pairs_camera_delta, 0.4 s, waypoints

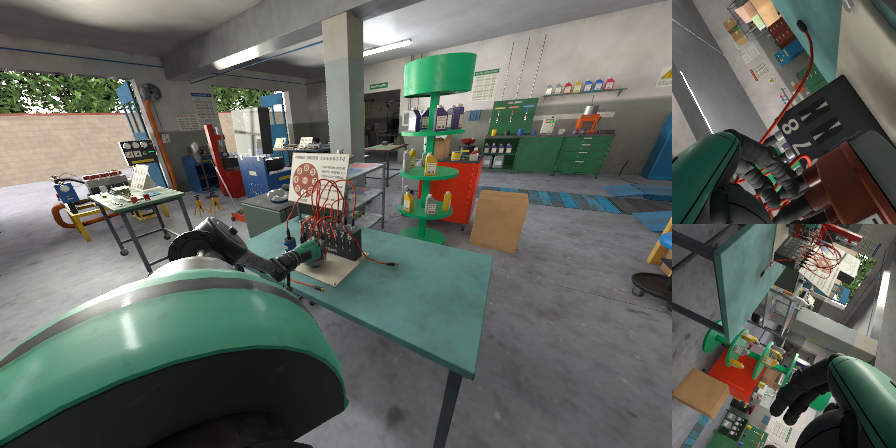R 539 197 -28, 75 1 66, -64 -23 73, 24, tips 15 27 124, 23 66 126, 6 67 125, -10 40 66, -21 39 60. L -92 83 916, -3 -34 94, -99 11 1, 20, tips 15 -28 124, 24 -63 125, 1 -62 124, -10 -42 58, -22 -41 52. Base. Head 60 22. Camera 1387, -6 -91 -41

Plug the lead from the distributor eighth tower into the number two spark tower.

R: position x=+0 y=+0 z=+0 grip=-1 thumb thumb_x=+0 thumb_y=+0 thumb_z=+0 ring ring_x=+0 ring_y=+0 ring_z=-1 little little_x=+0 little_y=+0 little_z=+0 | L: position x=+17 y=+28 z=-72 rotation rx=-2.1 ry=+1.8 rz=-3.1 grip=+1 thumb thumb_x=+0 thumb_y=+1 thumb_z=+0 index index_x=+0 index_y=-3 index_z=+0 middle middle_x=+6 middle_y=-4 middle_z=+1 ring ring_x=+0 ring_y=+1 ring_z=+7 little little_x=+1 little_y=+2 little_z=+6 | base forward=+0 left=+0 turn_left=+0.0 | head pan=-0.1 tilt=+0.0
